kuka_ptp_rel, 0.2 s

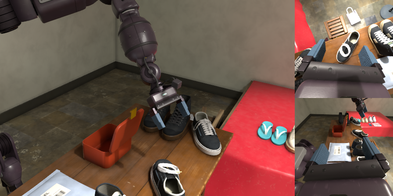R joints 38 44 -2 129 106 -59 114, 558 -123 853, 5 99 -15, 98 -1 22, 94. L joints 141 83 -146 96 -11 -7 -69, 807 415 764, 66 -19 -73, -45 -87 -19, 94. Torso joints 71. Camera 1131 -380 1262, -42 79 -44, 87 49 5

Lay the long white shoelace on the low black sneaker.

END
